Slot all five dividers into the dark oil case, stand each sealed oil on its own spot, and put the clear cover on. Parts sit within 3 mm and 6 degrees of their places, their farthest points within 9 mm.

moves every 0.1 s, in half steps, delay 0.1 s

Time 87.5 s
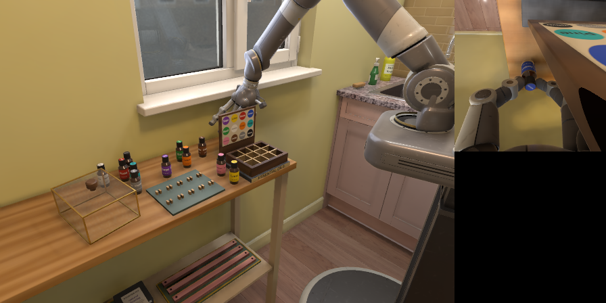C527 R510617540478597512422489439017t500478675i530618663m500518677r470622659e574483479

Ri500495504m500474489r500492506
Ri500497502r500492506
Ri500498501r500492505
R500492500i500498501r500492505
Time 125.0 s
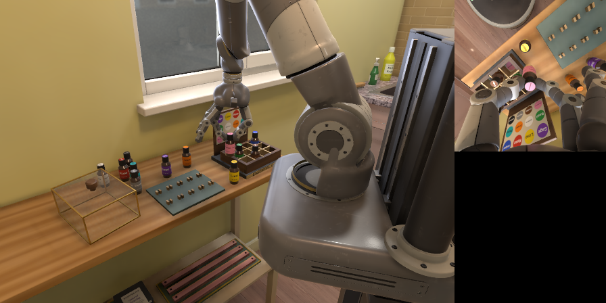C527 R503598474496600501400496501015t500479675i530599674m500517677r470603673e505467397

R547518509501512497500
R524522505501506497500
R507514500m500473488r500500499
R502506499
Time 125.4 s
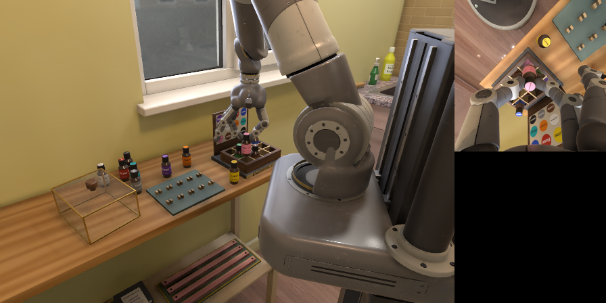C527 R514601476497600501401497510015t500479675i530595676m500517677r470600675e506468401

Ri500499500r500500499
Rr500496502
hold
R503504501
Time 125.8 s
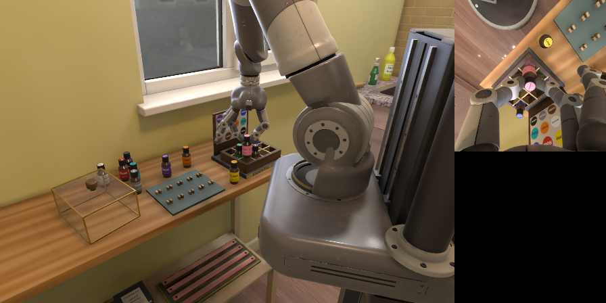C527 R515602476498600501401498511015t500479675i530594676m500517677r470598675e505469401

R503512501499500503500
R502524499
R502532499501500502500
R500536500
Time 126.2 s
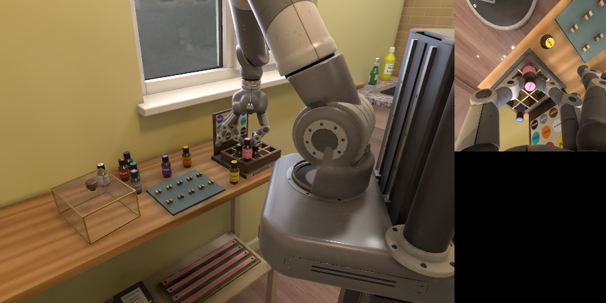C527 R515606476496600501401496511015t500479675i530594676m500517677r470596676e505470403

R500536500
R500530500
R500518500
R500506500
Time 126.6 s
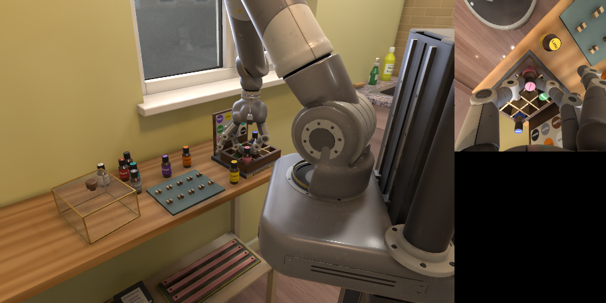C527 R515614476496600501401496511015t500479675i530594676m500517677r470596676e503473408

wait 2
R500502500t500509497m500486495
Rt500500501m500499500
Rt500498500m500501500
Rt500497500m500502500
Rt500496499m500503499
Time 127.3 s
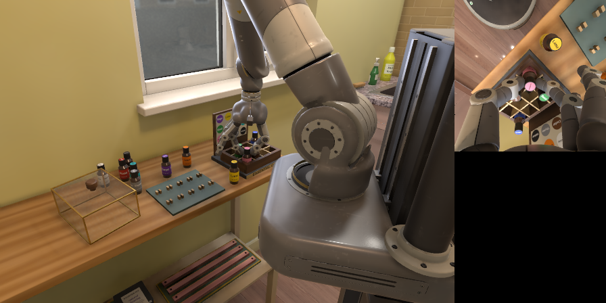C527 R515614476496600501401496511019t500478676i530594676m500519678r470596676e503473409

Rm500503500
R500502500t500498500
R500492500t500494500i500514493m500508500r500513493
R500472500t500487501i500520489m500515501r500517490
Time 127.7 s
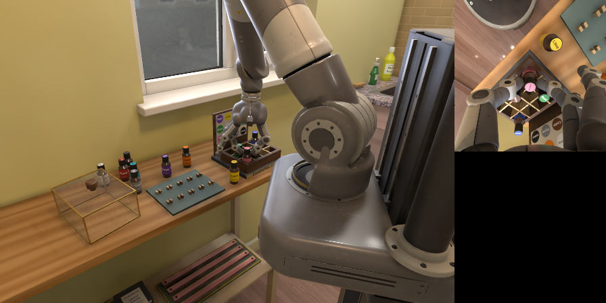C527 R515614476496600501401496511025t500474675i530594676m500522678r470596676e503473409

R489460493500506500500i500520488r500516490
R464462482500516500500t500491500i500517488r500516489e489488453
R445474474500524500500t500495500i500512491r500513490
R438488469500532500500i500508494r500509492
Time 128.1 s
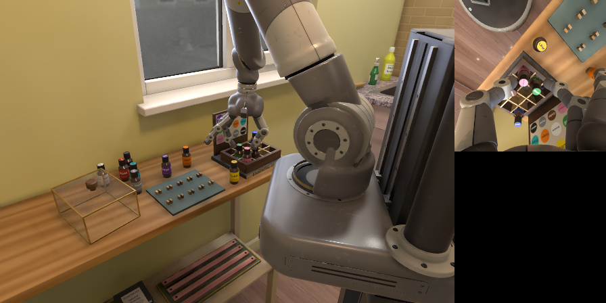C527 R510606474496600502402496519050t500463676i530619662m500536678r470618663e503470402

R438496469500536500500i500504497r500504496
R436500471498534501500r500503497
R434500472498534501500r500503497
R435500476500534500500e458518460
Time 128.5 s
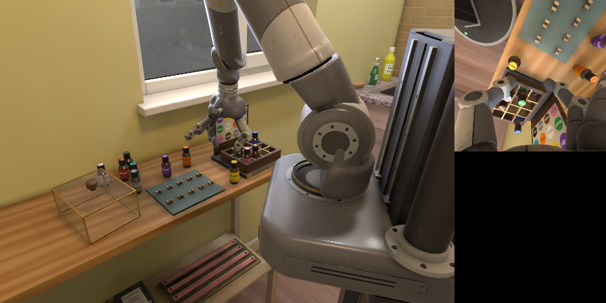C527 R496605467496600502410496544052t500461676i530624658m500537678r470619662e497471392

R433500481500534500500r500503497
R432502487500534500500r500503497
R430500492499536503500r500503497
R431500497499534503500
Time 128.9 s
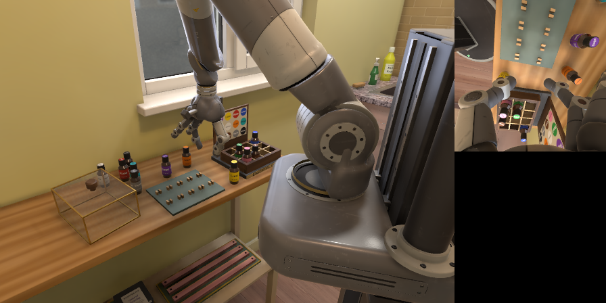C527 R483605464497600503423496564052t500461676i530624657m500537678r470617664e487475384

R429500502500534500500r500505496
R431500509500534500500r500506495e452544477
R431500513501534502500
R432500515501536502500r500505496
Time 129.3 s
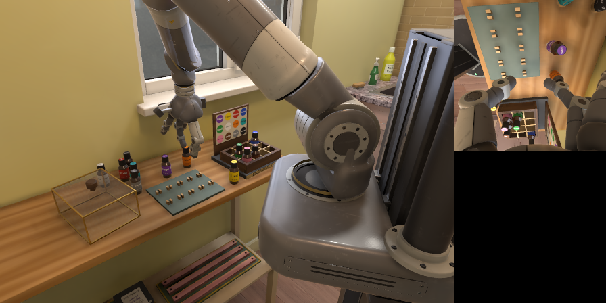C527 R465605465498600504446496584052t500461676i530624657m500537678r470618663e477483379

R433502516501536502500r500505496
R433508516501534502500r500505496
R441514514501528502500r500504496
R459520510501516502500
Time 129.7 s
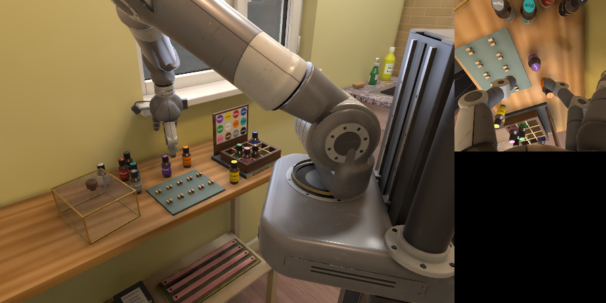C527 R450607468499600505471495595052t500461676i530624657m500537678r470623659e468494377

R478520506501506502500r500503497
R492512502r500503497
hold
R502498499500500500500
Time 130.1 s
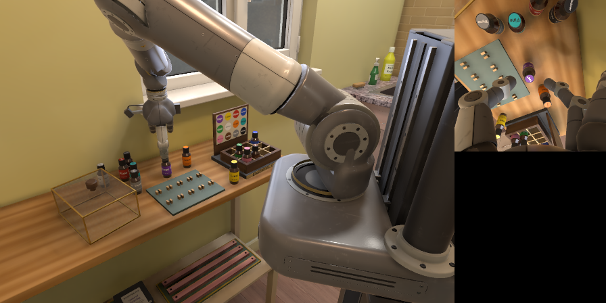C527 R446610469499600505476495597052t500461676i530624657m500537678r470621660e465499378

Rr500503497
hold
R501508502t500507500m500492500r500505496
R501522502t500512500m500487500e490514503
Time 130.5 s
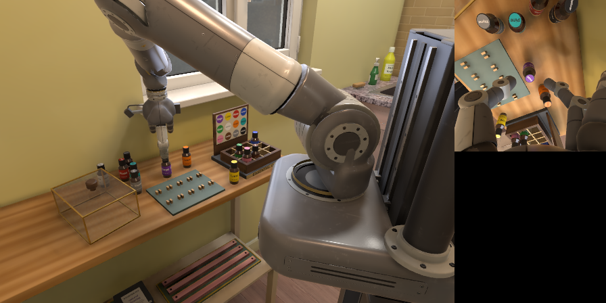C527 R446610469499600505476495597052t500461676i530624657m500536678r470620662e465499378

R500532500t500512500m500487500e487520505
R500534500t500512500m500487500e490518506
R500526500t500512500m500493500e493514504
Rt500507500m500494499e497506502
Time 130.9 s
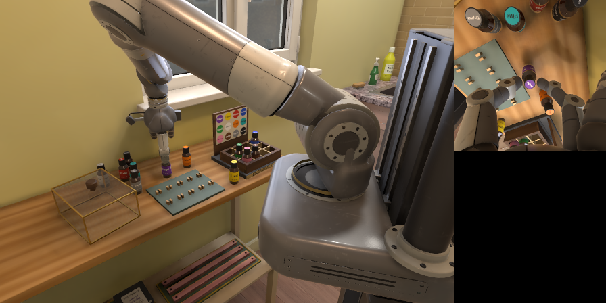C527 R446617470499600505476495597024t500474676i530624657m500521679r470623659e463502379

Rt500505500m500495499
Rt500504498i500499501m500489496r500501499
Rt500511495i500496504m500478491r500497502
R500500500t500518492i500492507m500470486r500493506
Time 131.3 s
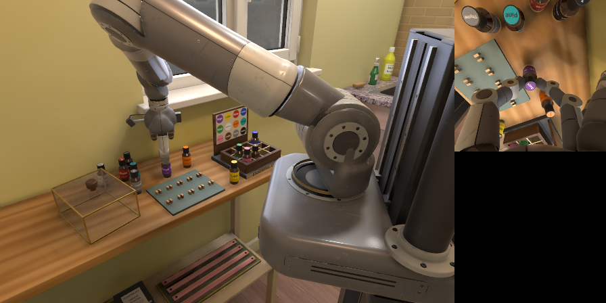C527 R446617470499600505476495597017t500479676i530624657m500519679r470623659e462503380

Ri500491507r500492507
R500490500t500519492i500492506r500493505
R500472500i500492506r500494504
R506450494500506500500i500492505r500494504
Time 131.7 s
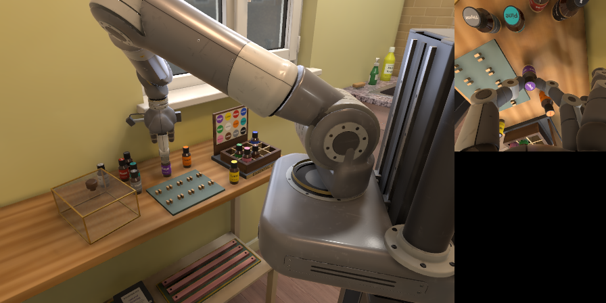C527 R446616470499600505476495597015t500479675i530614666m500517678r470612668e462503379

R513430483500516500500i500492505r500494504
R525424467500524500500e524462453
R541436448497528499500i500494504r500496502e526464438
R552456432497532499500i500494503
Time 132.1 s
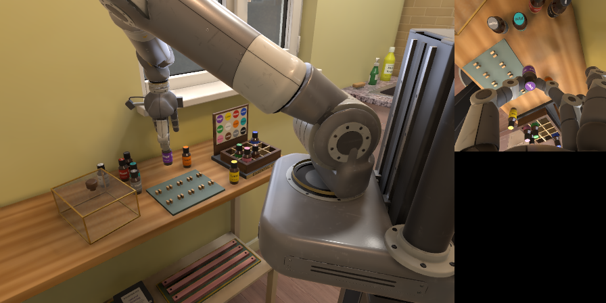C527 R450601464499600506489494599015t500479675i530606671m500517678r470605672e467495373

R562478424499534498500
R570492430499534498500i500498501r500496502
R581500448499534498500i500497501r500495502e517488450
R588500483499534498500e506496483
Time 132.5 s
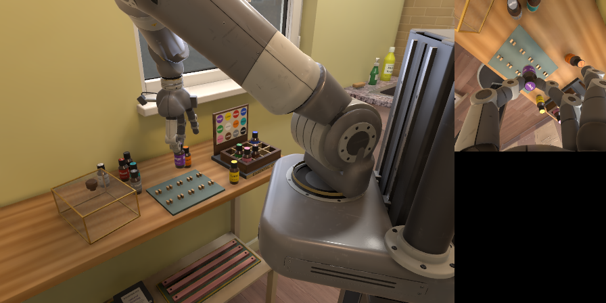C527 R464597449500600505515495599015t500479675i530600674m500517678r470602673e473489357

R585500526498534497500i500497501r500496502e492502526
R575502560496534498500i500497501r500496502e481510562
R562502582497534499500e476516582
R554500587500532500500e476522589
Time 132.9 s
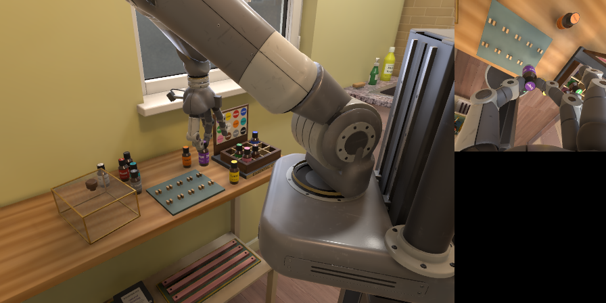C527 R482597456502600503541496591015t500479675i530596676m500517678r470596676e473489361

R550498589500532500500
R550498589500534500500
R551500590502534499500
R546502585502530499500
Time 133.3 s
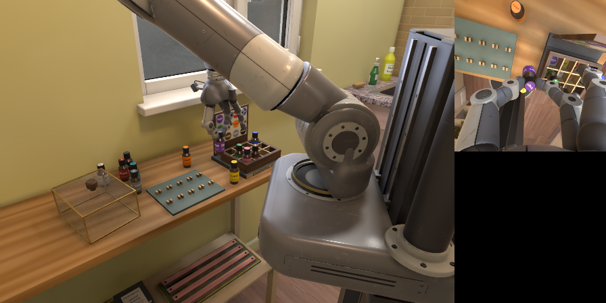C527 R494597476503600502563497578015t500479675i530595676m500517678r470595676e469494382

R541508573500524500500e498534578
R531514556500516500500
R517522532502508499500
R507520512
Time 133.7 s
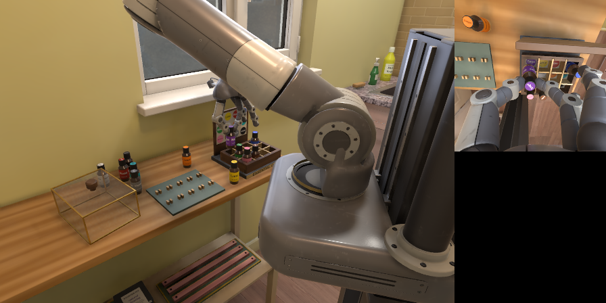C527 R502600491504600501575497567015t500479675i530595676m500517678r470595676e469501400

R503510501503500501500
hold
hold
hold
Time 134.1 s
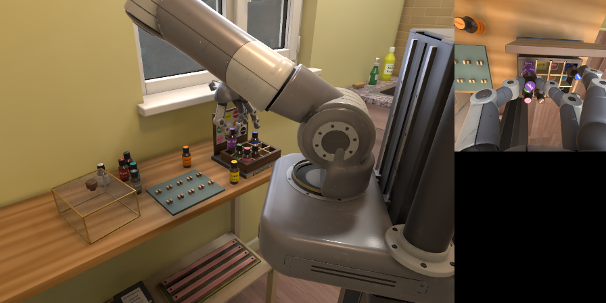C527 R502602491503600502575496566015t500479675i530595676m500517678r470595676e468502402

R497504499502500499500
R496512500502500496500
R497524499
R498532501
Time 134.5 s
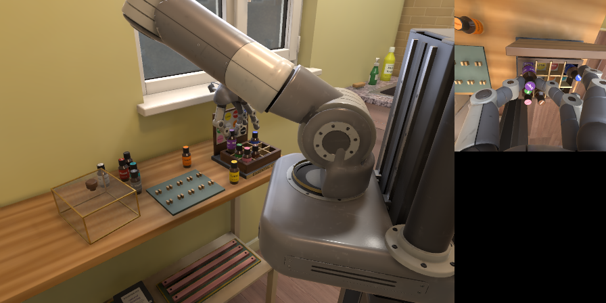C527 R502604491505600503575494566015t500479675i530595676m500517678r470595676e467504401

R501536502
R502538499
R499530498
R500516500
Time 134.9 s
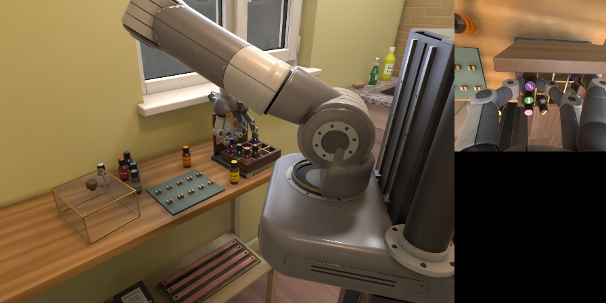C527 R502611491505600503575494566015t500479675i530595676m500517678r470595676e466508403

R500506500
hold
hold
R500502500t500509497m500485495
Rt500500499m500499500
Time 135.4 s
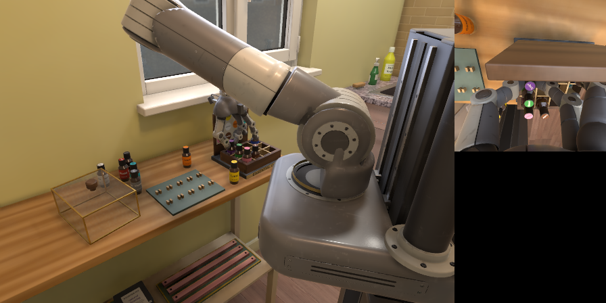C527 R502614491505600503575494566015t500479675i530595676m500517678r470595676e465509403

Rt500498500m500501500
R500504500t500497500m500502500
Rt500497500m500503500
Rt500496500m500504500
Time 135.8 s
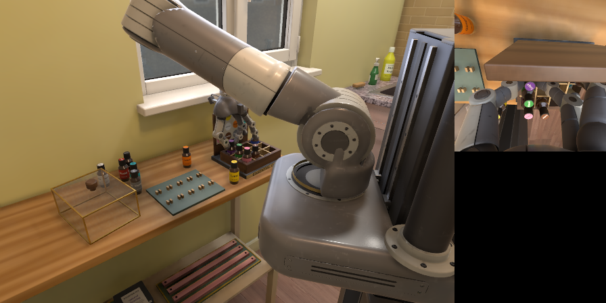C527 R502614491505600503575494566019t500477675i530595676m500519678r470595676e465509403

Rt500498500
Ri500513493m500503500r500513493
R500490500i500517491r500519489
R500470500i500517490r500523485
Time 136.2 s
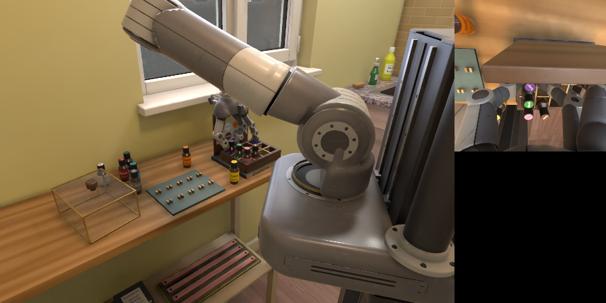C527 R502614491505600503575494566026t500474675i530595676m500523678r470595676e465509403

R494452490i500515490r500516489e505476476
R482442469i500513490r500511491e499470452
R465450444501500502500i500510492r500506495e497468428
R451474422502498503500i500506495r500504497e492476407
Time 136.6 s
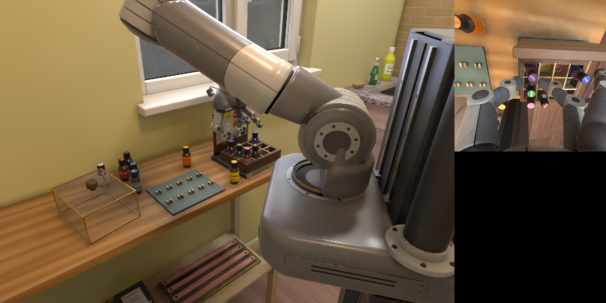C527 R500605488505600503575494566027t500474675i530618662m500524678r470620661e466504398

R444494410504498502500
R441500409504498502500r500501499
R440502407502498503500
R440502407502496503500
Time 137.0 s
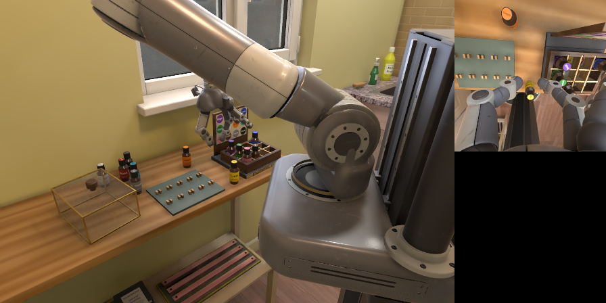C527 R488601470502600507574494567027t500474675i530624657m500524678r470624657e464500375

R436500415502496503500e505506399
R425500424502498503500e506516408
R412500443502498503500e505522425
R401502463502498503500e500526449
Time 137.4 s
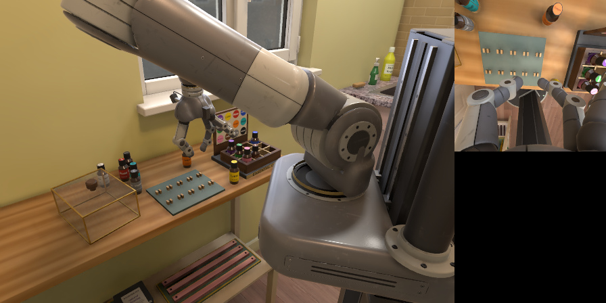C527 R475601453500600509573494568027t500474675i530624657m500524678r470625657e465501351

R395502488502496503500e490528480
R393502512500496504500e481530504
R397500531501498506500
R398500540503498505500
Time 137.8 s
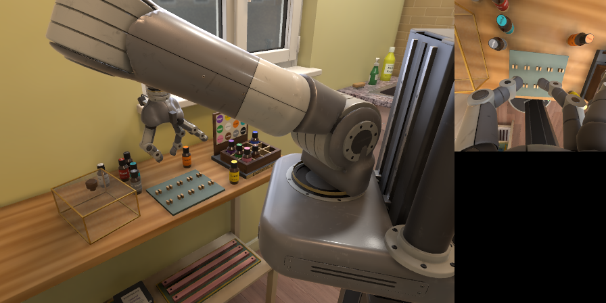C527 R450602448497599511571494570027t500474675i530624657m500524678r470625657e463508345

R400500543504498507500
R401500545504496507500
R405508544504496507500e475540545
R411520541e475548545
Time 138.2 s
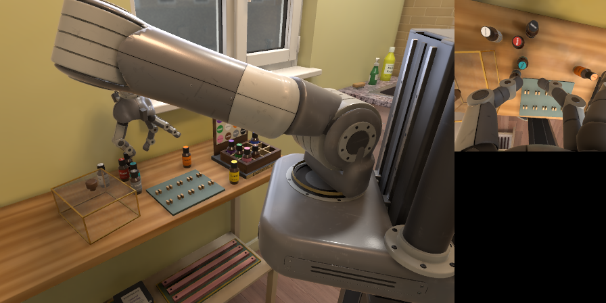C527 R427602456494599514570494571027t500474675i530624657m500524678r470625657e458515354

R429532533503498505500
R459536522
R486530511
R496514505
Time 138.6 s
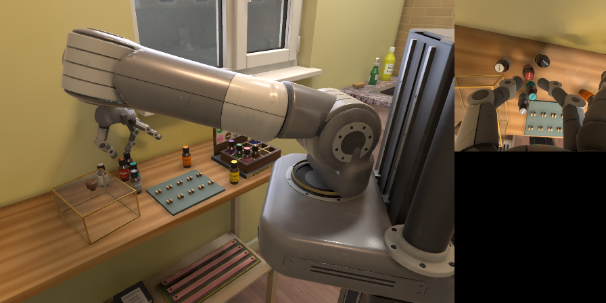C527 R412608463492599515569495572027t500474675i530624657m500524678r470625657e453524362

hold
hold
hold
hold
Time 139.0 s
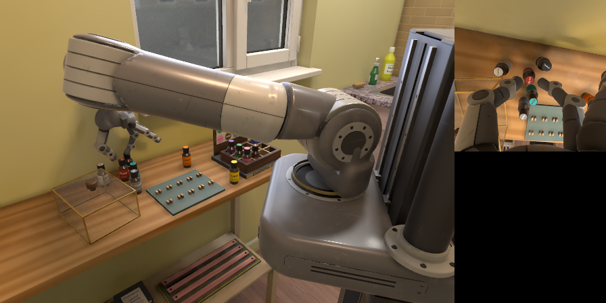C527 R411610464491598515569495572027t500474675i530624657m500524678r470625657e453525362

R501514502
R502528499
R502534499
R500528500
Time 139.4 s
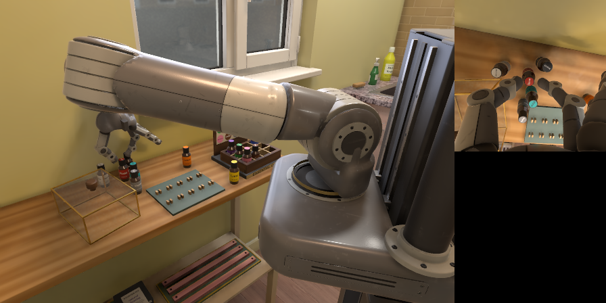C527 R411613464491598515569495572027t500474675i530624657m500524678r470625657e453527363

R501516502
hold
hold
hold
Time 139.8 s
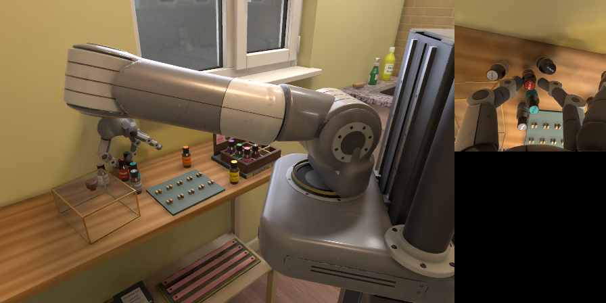C527 R412617464491598515569495572027t500474675i530624657m500524678r470625657e452529363

R500502500t500504501m500494500
hold
R500502500t500504500m500494499
Rt500506500m500495500
Rt500504499m500494498r500499501
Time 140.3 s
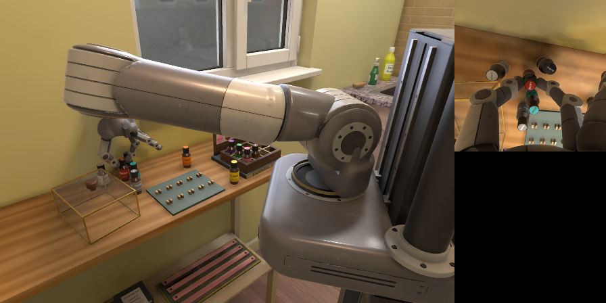C527 R411617464491598515569495572019t500477676i530624657m500519678r470625657e452529363

Rt500511496i500494505m500483493r500494505
Rt500517492i500493506m500473487r500493506
Rt500519492i500492506m500471486r500492506
R500496500i500492506m500471486r500492506
R500478500i500492506r500492506
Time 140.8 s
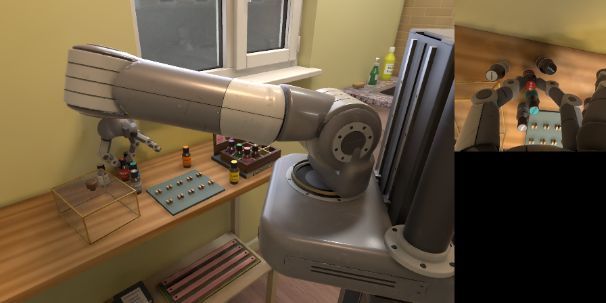C527 R411618464491598515569495572015t500480676i530619662m500518678r470619661e452529363

R502456499502502499500i500492505r500492505e505484492
R511432498500506500500i500492505r500492505e509472488
R524414497500512500500i500492505r500492505
R547412500500516500500i500492505r500492505
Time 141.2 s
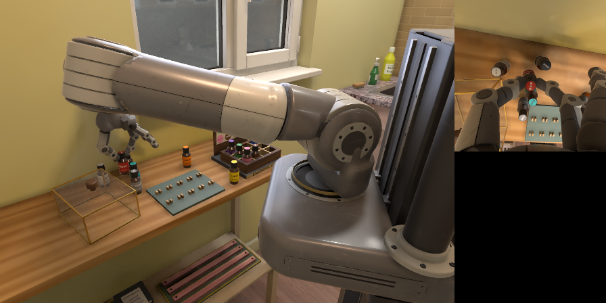C527 R412611464491598516570494571015t500480675i530609669m500518678r470609668e453525361

R569426499500520500500i500492505r500492505
R584446497499522498500i500493503r500492504
R596464494499522498500e516470476
R604480494499520498500e513480478
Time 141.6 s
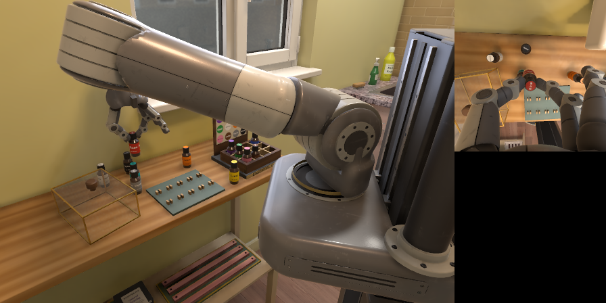C527 R426592463493598518580495559015t500480675i530599675m500518678r470599675e457514356

R605490496499520498500i500498501r500498501e512482481
R607496500499522498500e510484489
R606500502499522498500e506488499
R606500509499520498500e503488510
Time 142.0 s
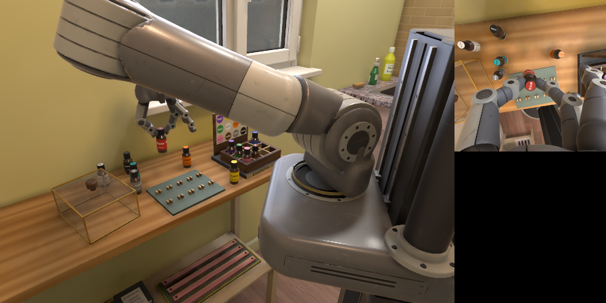C527 R446590462496598518588495548015t500480675i530596676m500518678r470595676e460510352

R604500522499520498500
R601500533499522498500
R595500543499522498500
R590500554499520498500
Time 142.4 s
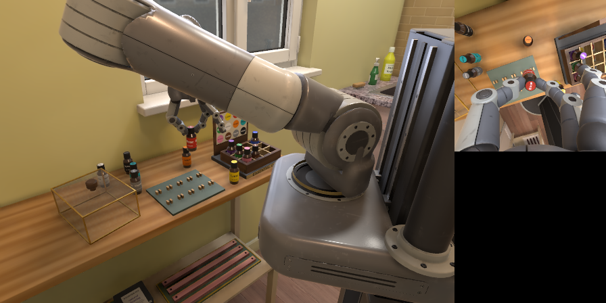C527 R473590466499598518595496531015t500480675i530595676m500518678r470595676e461507357

R583500562499520498500
R580498569502522499500e495510586
R576498573502522499500
R574500574502520499500
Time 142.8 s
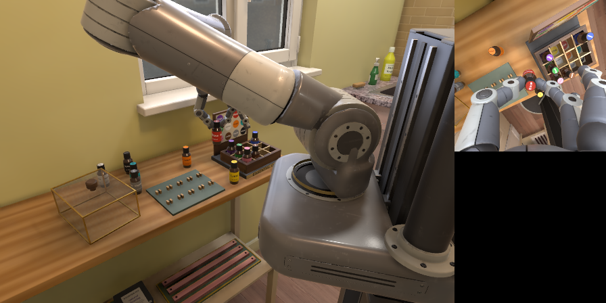C527 R492590480502599517599496515015t500480675i530595676m500518678r470595676e461506375

R573500575500520500500
R573502575500520500500
R570510570502518499500
R552534553502512499500
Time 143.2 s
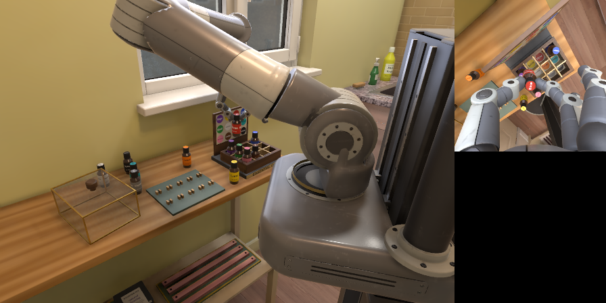C527 R509590496505599516600495499015t500480675i530595676m500518678r470595676e464507397

R532552530502506499500e500540547
R513550513
R501538502
R499518498503500501500
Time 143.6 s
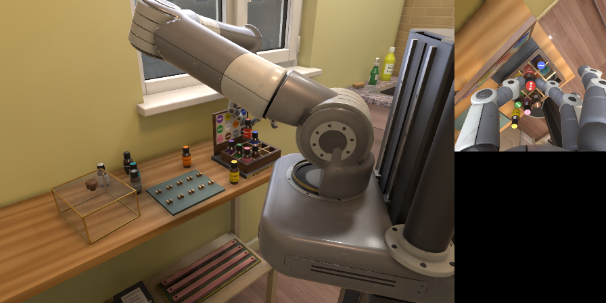C527 R517599504506599515600495493015t500480675i530595676m500518678r470595676e465514409

hold
hold
hold
R500506500499500498500
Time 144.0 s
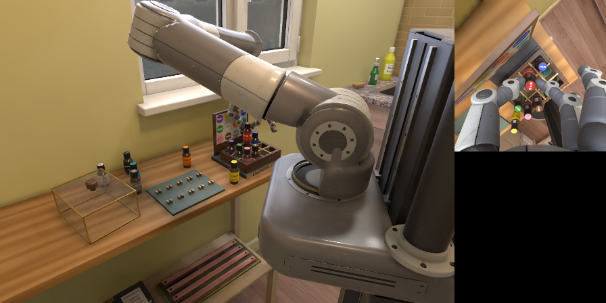C527 R517602504506598516600495493015t500480675i530595676m500518678r470595676e465515409

R500514500
R500524500501500497500
R500530500
R500536500
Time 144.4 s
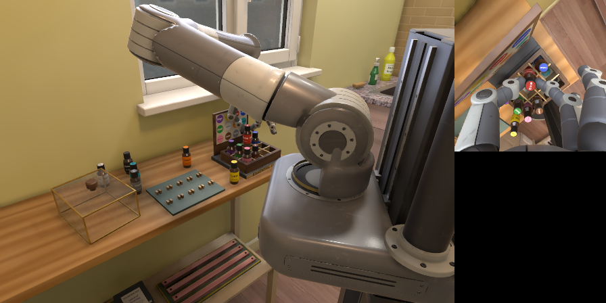C527 R517604504507598516600494493015t500480675i530595676m500518678r470595676e464518409

R502538499
R502530499
R499518498
R499508498
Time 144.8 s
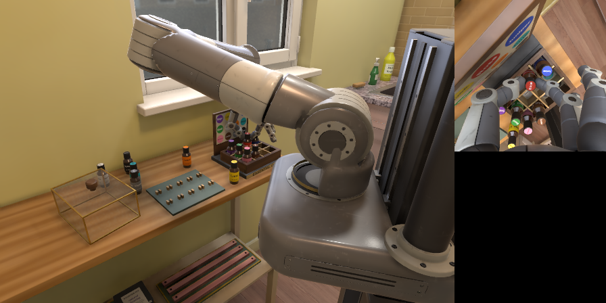C527 R517613504507598516600494493015t500480675i530595676m500518678r470595676e463522410

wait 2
R500502500t500514495m500477491
R500504500t500505498m500492497
Rt500499500m500501500
Rt500498500m500502500
Rt500497500m500503500
